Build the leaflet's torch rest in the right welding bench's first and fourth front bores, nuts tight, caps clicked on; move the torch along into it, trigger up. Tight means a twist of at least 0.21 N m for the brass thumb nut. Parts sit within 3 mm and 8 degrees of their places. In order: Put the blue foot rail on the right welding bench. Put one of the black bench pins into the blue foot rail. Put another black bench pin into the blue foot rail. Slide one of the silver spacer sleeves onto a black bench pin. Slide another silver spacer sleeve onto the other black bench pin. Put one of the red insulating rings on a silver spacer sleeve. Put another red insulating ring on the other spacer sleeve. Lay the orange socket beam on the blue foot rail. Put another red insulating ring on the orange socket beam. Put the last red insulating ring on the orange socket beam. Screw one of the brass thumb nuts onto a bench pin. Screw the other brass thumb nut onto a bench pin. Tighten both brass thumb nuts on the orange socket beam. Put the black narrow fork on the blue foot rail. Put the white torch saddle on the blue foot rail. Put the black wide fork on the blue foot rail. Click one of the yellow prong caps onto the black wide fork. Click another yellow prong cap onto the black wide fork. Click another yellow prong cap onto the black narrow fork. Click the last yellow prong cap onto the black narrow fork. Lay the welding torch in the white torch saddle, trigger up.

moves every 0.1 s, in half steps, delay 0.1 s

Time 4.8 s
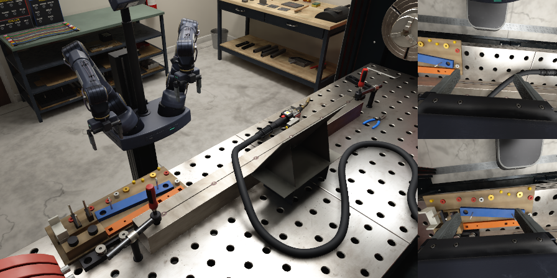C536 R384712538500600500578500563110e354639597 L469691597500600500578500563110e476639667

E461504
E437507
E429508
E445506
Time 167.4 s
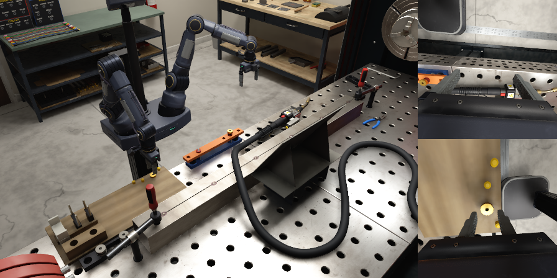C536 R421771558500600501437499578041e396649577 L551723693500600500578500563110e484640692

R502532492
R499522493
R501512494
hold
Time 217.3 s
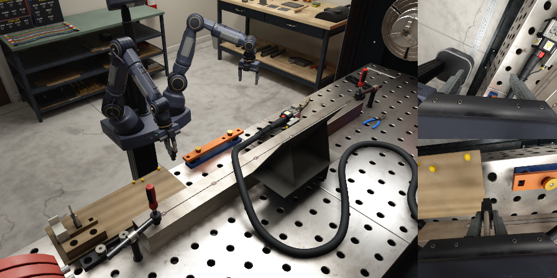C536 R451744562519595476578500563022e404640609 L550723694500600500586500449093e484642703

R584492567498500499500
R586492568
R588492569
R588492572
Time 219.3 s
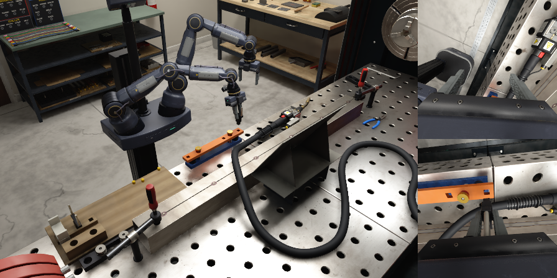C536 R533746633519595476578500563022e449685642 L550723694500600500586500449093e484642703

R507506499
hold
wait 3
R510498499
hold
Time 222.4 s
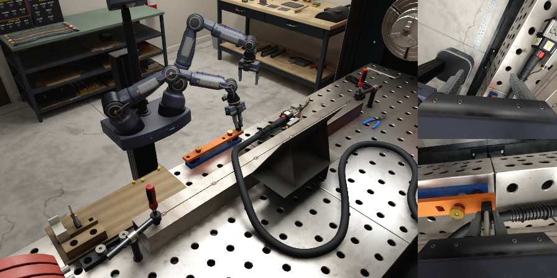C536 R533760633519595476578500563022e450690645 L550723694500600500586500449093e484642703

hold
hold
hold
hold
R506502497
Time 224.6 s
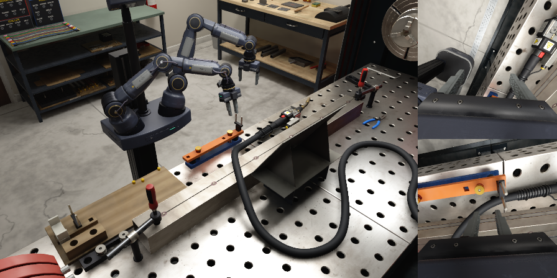C536 R522734624517595475583500556031e441671642 L550723694500600500586500449093e484642703

R420502426501520503500
R421504424501520503504
R417504422501520503500
R419502423499520502504
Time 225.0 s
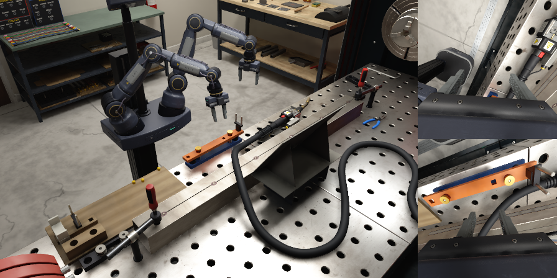C536 R504733609513596474590499543047e431659641 L550723694500600500586500449093e484642703

R419502423499520502500e416444529
R419502423502520501504e417448527
R421502424502520501500e418450521
R422502425501520503503
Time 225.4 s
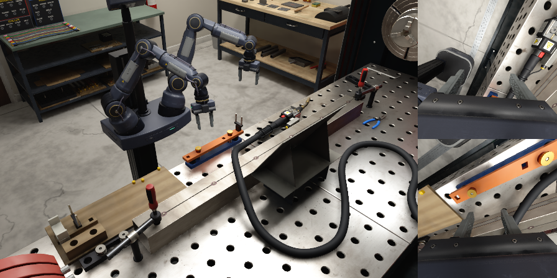C536 R485734593509596473595499530055e424652637 L550723694500600500586500449093e484642703

R421502424499520502500
R421502424499520502504
R421500424499520502500
R420500422501522503504
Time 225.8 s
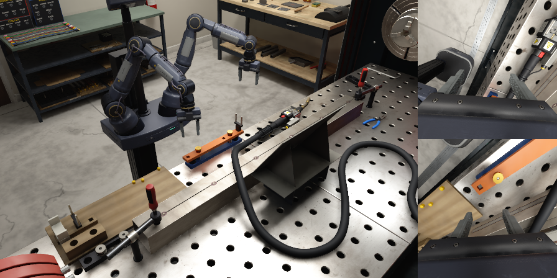C536 R467734577505596473599500515062e418646631 L550723694500600500586500449093e484642703

R422500425502520501500e425464516
R422500423500520500504
R419500419499522502500
R415500414499522502504
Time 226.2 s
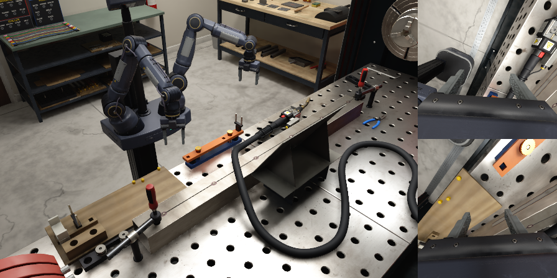C536 R449734561501597474600499500070e413643623 L550723694500600500586500449093e484642703

R413502413499522502500
R409504413499522502503
R410502414499522502500
R410502414499524502504
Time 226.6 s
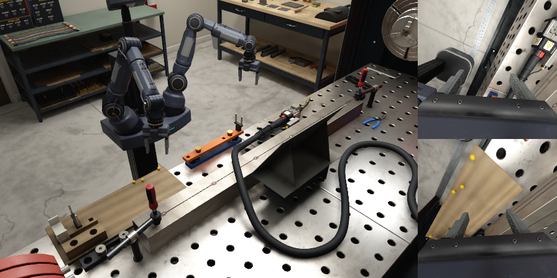C536 R430734545497597475599500485077e409642613 L550723694500600500586500449093e484642703

R407500412501524503500
R409500413501524503504e445480497
R412498415498522504500e447480501
R412496415496520503504e443480496
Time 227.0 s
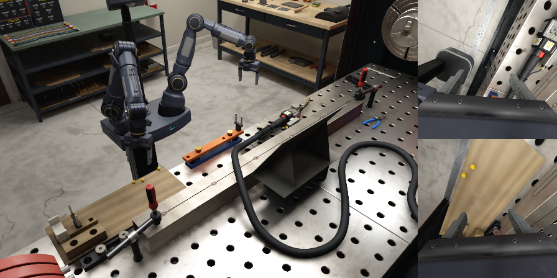C536 R413734530493597477596500471085e407643601 L550723694500600500586500449093e484642703

R412496415499520502500
R413496418499522502504
R417494418497520501500
R416496420497520501504
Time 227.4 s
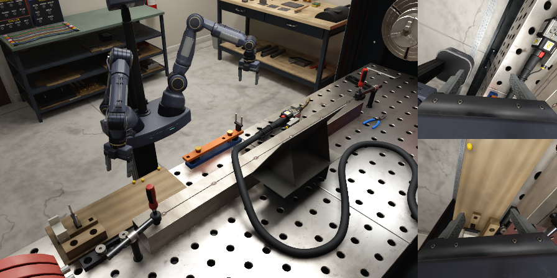C536 R393735514489597479590500456093e404646588 L550723694500600500586500449093e484642703

R415496419499520502500
R418496421500518500503
R415496419500520500500
R416496420500520500504
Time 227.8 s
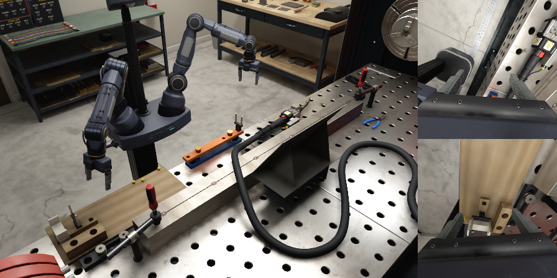C536 R375736499487598482583500444100e399653573 L550723694500600500586500449093e484642703

R415496419499520502500
R415498419499520502504
R416498417498520499500
R417500415498518499500
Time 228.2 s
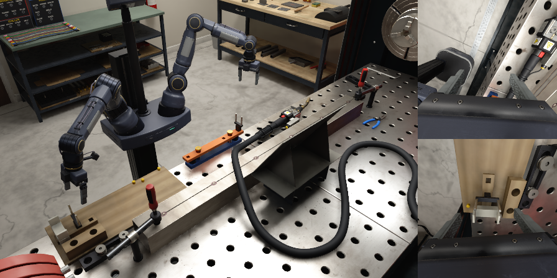C536 R357736483485598485573501432108e392665558 L550723694500600500586500449093e484642703

R425518424497516501500
R439540437499514502500
R466544458
R485536473
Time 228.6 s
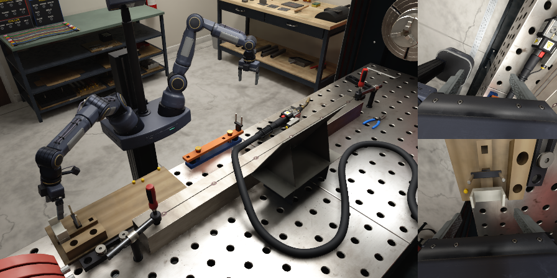C536 R342740470484598487564501423108e379682545 L550723694500600500586500449093e484642703

R498516483497500501500
R498506487
hold
hold
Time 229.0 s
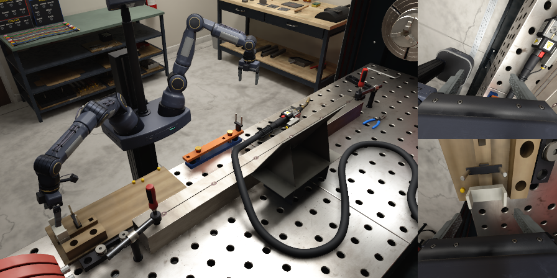C536 R340746468483598486563500423108e378685543 L550723693500600500586500449093e484642703

R498510487e501450523
R498526487
R498544487500502500500
R498556487
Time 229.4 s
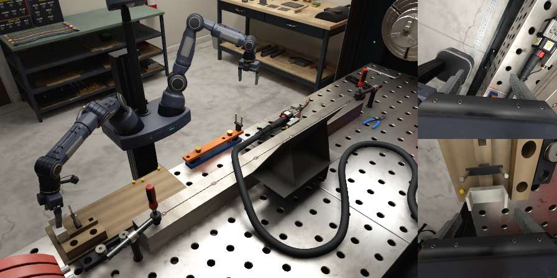C536 R340748468483598487563500423108e379686543 L550723693500600500586500449093e484642703

R496556486
R498550487
R497536489
R499524490
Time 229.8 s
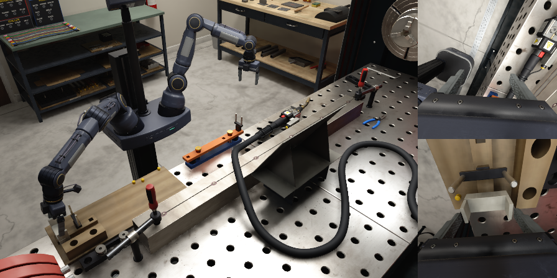C536 R340760468484598487563500422108e380691541 L550723693500600500586500449093e484642703

R498510487
hold
hold
R497500489500500500460
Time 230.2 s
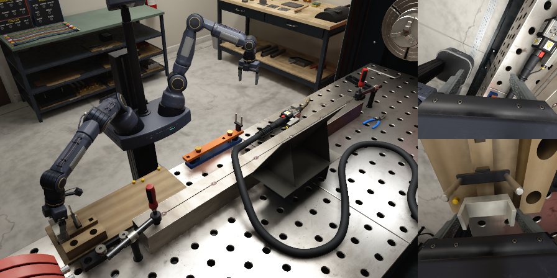C536 R340763468484598486563500422108e380692541 L550723693500600500586500449093e484642703

R497500489500500500460
R498500487500500500460
hold
hold
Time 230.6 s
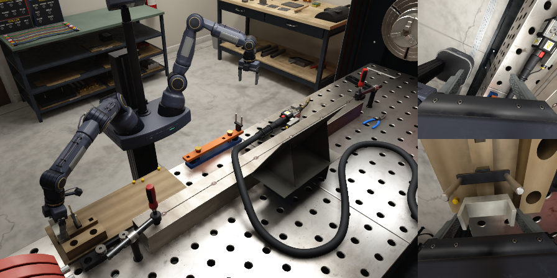C536 R340763468484598486563500422102e380692541 L550723693500600500586500449093e484642703

R499500490500500500490
R499500490500500500490
R497500489502500501490
hold
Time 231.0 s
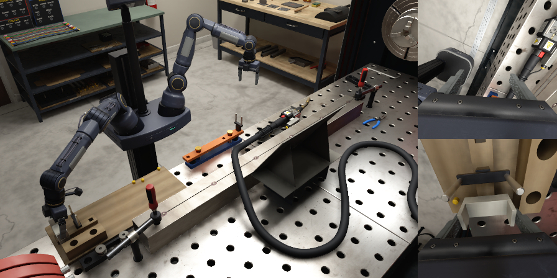C536 R340763468484598486563500423102e380692541 L550723693500600500586500449093e484642703

hold
hold
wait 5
R497484489
R497466489
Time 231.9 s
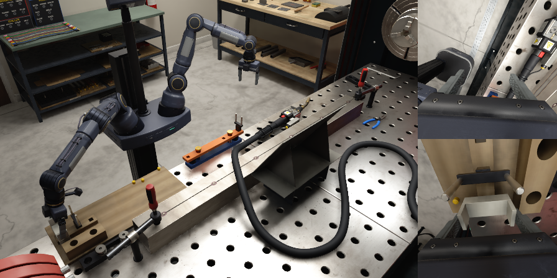C536 R340763468484598487563500423102e380692541 L550723693500600500586500449093e484642703

R498438487
R498416487
R502408492
R507408495
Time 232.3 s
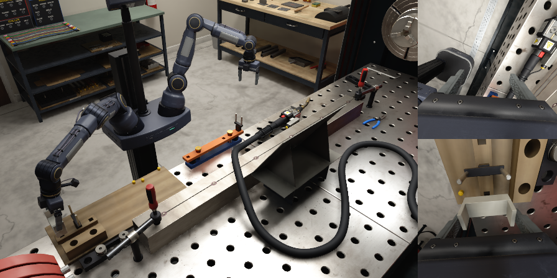C536 R340749468484598487563500422102e379688542 L550723693500600500586500449093e484642703

R523410508499502502500e516396554
R539424524e533386568
R559446542
R572470556
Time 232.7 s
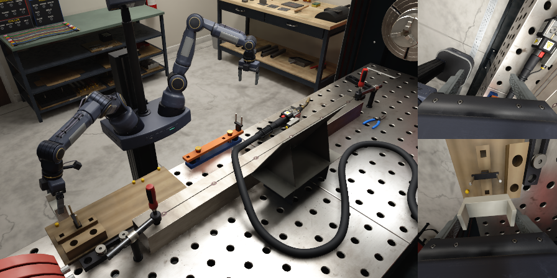C536 R346732473483598486563500422102e383677548 L550723693500600500586500449093e484642703

R582490566
R582500566
R583504564e526404610
R583504564e522414610
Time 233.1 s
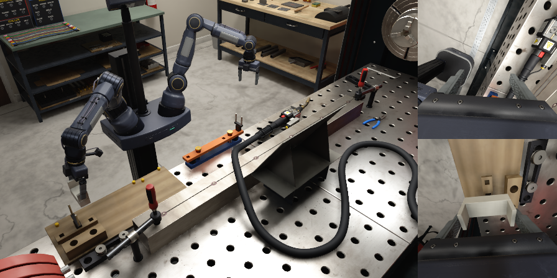C536 R364731489484598486563500422102e396662562 L550723693500600500586500449093e484642703

R585502565e513418612
R585500565e507424616
R582500563e501432615
R584500562e500436616
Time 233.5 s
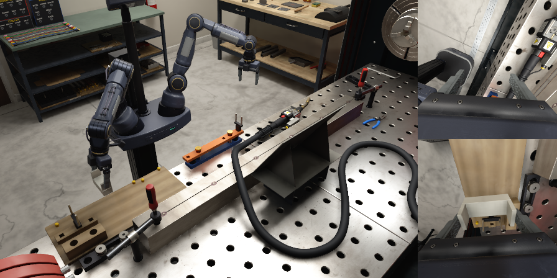C536 R382732505484598487563500422102e406654576 L550723693500600500586500449093e484642703

R583500561e498442615
R586502563
R584502562
R584500562
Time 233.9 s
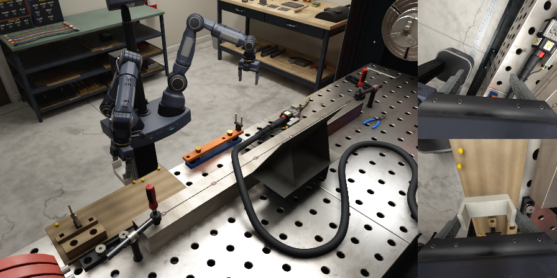C536 R400734521484598487563500422102e413650590 L550723694500600500586500449093e484642703

R588502564
R586502563
R586502563
R585504565
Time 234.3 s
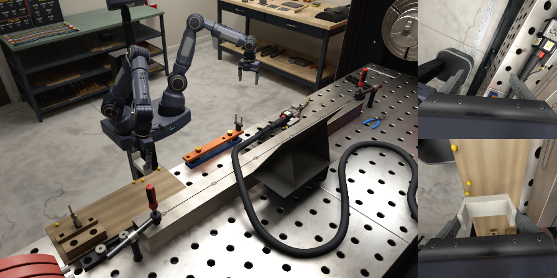C536 R418736536483598487562500422102e420649604 L550723694500600500586500449093e484642703

R587504566500498500500
R587504566
R587504566e481486613
R589504567
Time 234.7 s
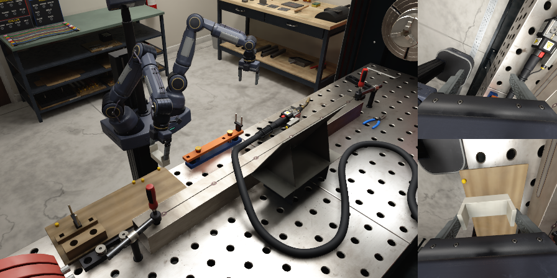C536 R436737552484598488563501422102e425651617 L550723694500600500586500449093e484642703

R589504567
R589506567
R586506568
R589506570
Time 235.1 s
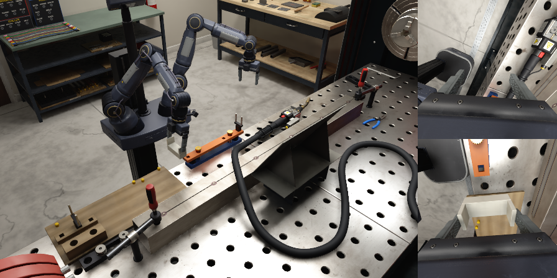C536 R454739568483598487563501422102e431656628 L550723694500600500586500449093e484642703

R589506570
R589508570e476504589
R588508569e479508584
R588506569e478506577
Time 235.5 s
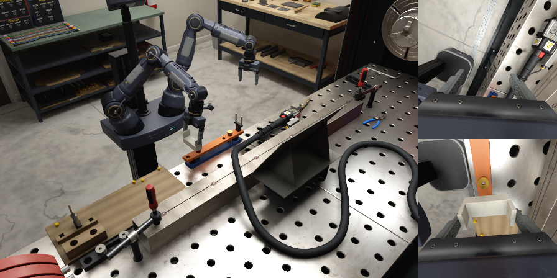C536 R472741584483598487563501422102e436662637 L550723694500600500586500449093e484642703

R589506570e481506572
R589506567e484508566
R590508568
R589508567
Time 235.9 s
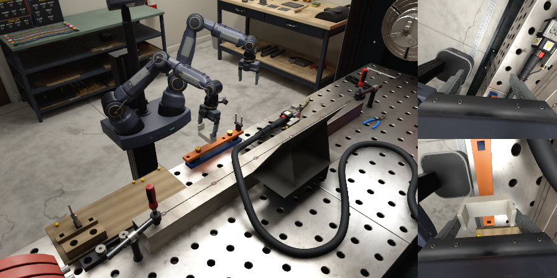C536 R491742600483598487563501422102e441671641 L550723694500600500586500449093e484642703

R581506561
R573504554
R563504544
R553504532
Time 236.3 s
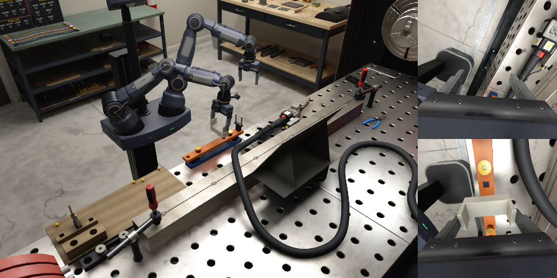C536 R506743613483598487563500422102e448681640 L550723694500600500586500449093e484642703

R536502518
hold
hold
hold
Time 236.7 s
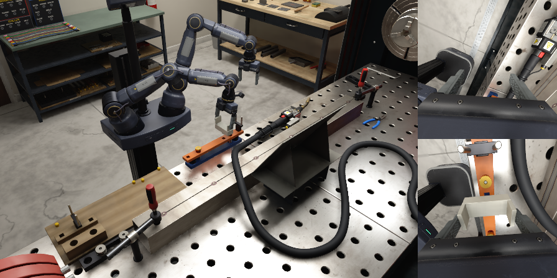C536 R511744617483598487563500422102e451686638 L550723694500600500586500449093e484642703

hold
hold
R509498496
R512498495
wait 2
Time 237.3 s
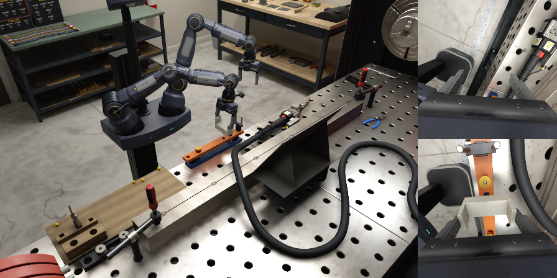C536 R511743616484598487563500422102e451686637 L550723694500600500586500449093e484642703

hold
R505514498
R502526496
R502532496
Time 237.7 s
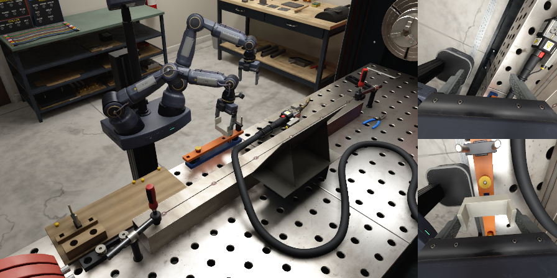C536 R510746616483598487563501422102e451686637 L550723694500600500586500449093e484642703

R505530496
R506528497e468474567
R508518498
R508512498
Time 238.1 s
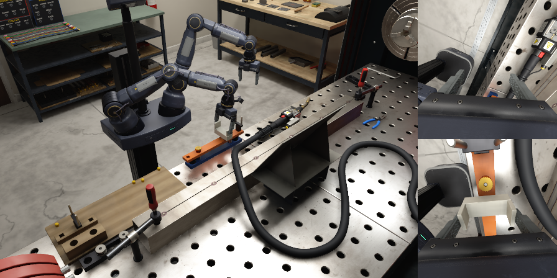C536 R510751616484598487563500423102e451688640 L550723694500600500586500449093e484642703

hold
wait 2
R508502498
R508492498
R511476497
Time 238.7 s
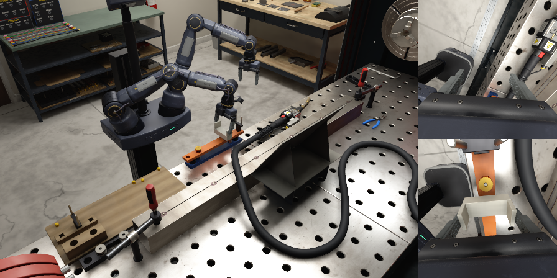C536 R510751616483598487563500423102e451688640 L550723694500600500586500449093e484642703

R513464498
R514466499
R514474499
R513486498
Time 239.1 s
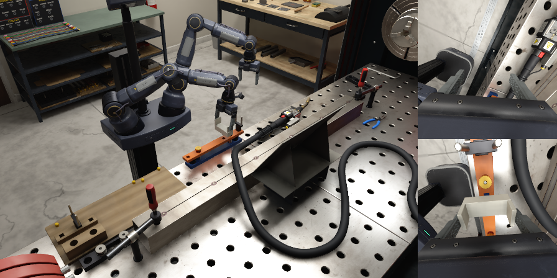C536 R511745616484598487563500422102e451686638 L550723694500600500586500449093e484642703

hold
R508498498
hold
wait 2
R506514497
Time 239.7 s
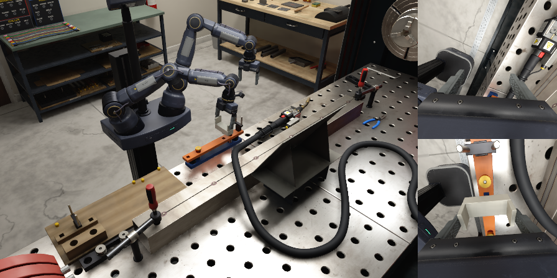C536 R511743616484598487563500422102e451686637 L550723694500600500586500449093e484642703

R505528496
R505534498
R505532498
R506526497
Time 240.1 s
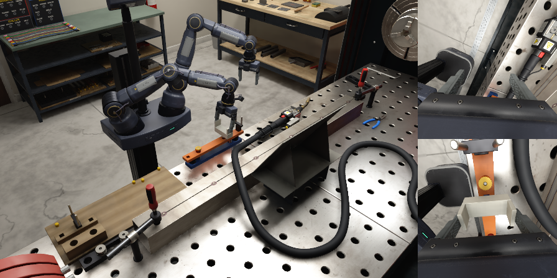C536 R510749616484598487563500422102e451687639 L550723694500600500586500449093e484642703

R508518498
R508510498
hold
hold
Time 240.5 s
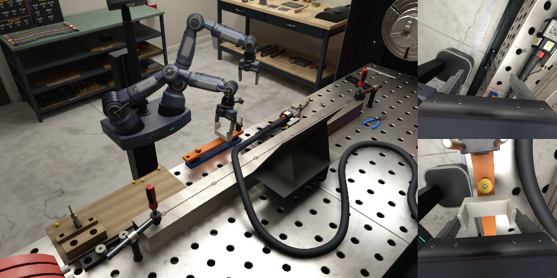C536 R510753616484598487563500422102e451688639 L550723694500600500586500449093e484642703

R506508497
R506514497
R508518498
R508518498500500500510
hold
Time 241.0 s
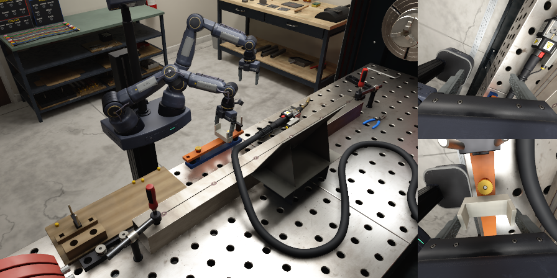C536 R510755616484598487563500422102e451689640 L550723694500600500586500449093e484642703

hold
hold
hold
hold
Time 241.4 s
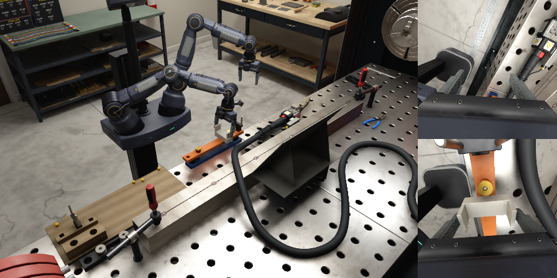C536 R510756616484598487563500422110e451689640 L550723694500600500586500449093e484642703

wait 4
R507502499
hold
hold
hold
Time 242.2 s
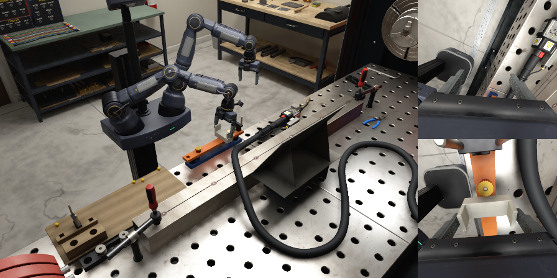C536 R510756616484598487563500422110e451689640 L550723694500600500586500449093e484642703

R508486498
R508466498
R501444489e456442556
R489432478500496500495
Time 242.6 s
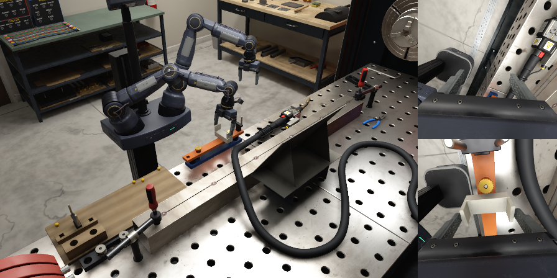C536 R510751616484598487563500422110e451688640 L550723694500600500586500449093e484642703

R461452458500486500500
R436484437501480498491
R424500426503476499500
R421504424503476499495
